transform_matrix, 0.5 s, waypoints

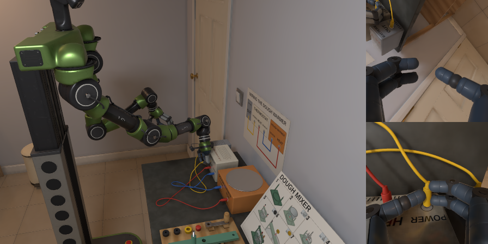R 617 19 892, -1 11 -99, -10 99 11, 4, tips 0 -10 127, 12 11 130, -12 11 130. L 470 273 1007, 59 -26 -76, -41 72 -56, 23, tips 0 20 129, 12 -20 131, -12 -20 130. Base. Camera 239 -1242 1808, 18 87 -45, 98 -21 -1
right matrix: -0.995 -0.100 -0.014 0.617 -0.101 0.989 0.111 0.019 0.003 0.112 -0.994 0.892; gripper: 0.004; thumb: 0.000 -0.010 0.127; index: 0.012 0.011 0.130; middle: -0.012 0.011 0.130
left matrix: -0.693 -0.409 0.594 0.470 -0.644 0.721 -0.256 0.273 -0.324 -0.560 -0.763 1.007; gripper: 0.023; thumb: 0.000 0.020 0.129; index: 0.012 -0.020 0.131; middle: -0.012 -0.020 0.130
base: 0.000 0.000 0.000

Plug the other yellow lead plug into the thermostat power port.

right matrix: -0.995 -0.098 -0.010 0.631 -0.099 0.989 0.113 0.018 -0.001 0.114 -0.993 0.895; gripper: 0.000; thumb: 0.000 -0.001 0.121; index: 0.012 0.003 0.125; middle: -0.012 0.002 0.126
left matrix: -0.694 -0.409 0.593 0.470 -0.644 0.721 -0.256 0.273 -0.323 -0.559 -0.764 1.007; thumb: 0.000 0.021 0.129; index: 0.012 -0.020 0.130
